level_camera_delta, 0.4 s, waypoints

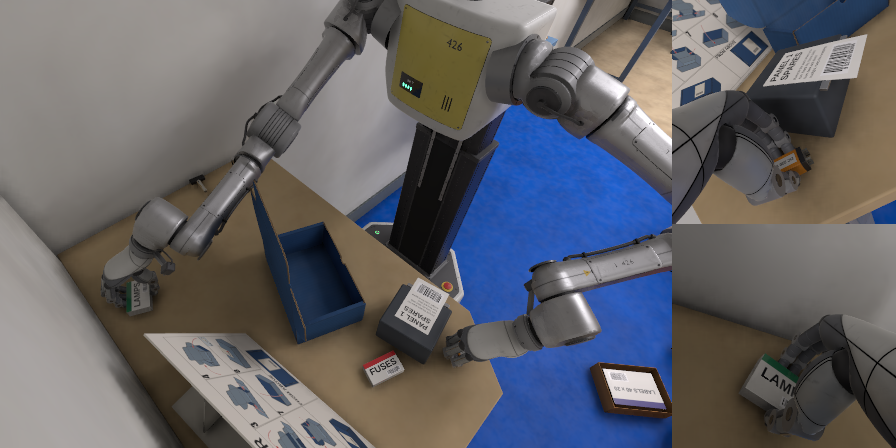R -418 796 436, 0 100 0, -94 0 -35, 45, tips 14 20 134, 25 81 135, 7 82 135, -12 81 131. L 301 794 323, -9 99 13, 98 7 16, 17, tips 16 -35 134, 25 -67 135, 6 -68 135, -11 -63 131. Base. Camera 814, 3 77 64, 100 -4 0

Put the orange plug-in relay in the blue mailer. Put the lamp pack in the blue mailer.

R500462500500500500485t500510499i500494499m500497500r500498500 L504462495500500500485t501491497i499506498m500503499r500499500 B500500500
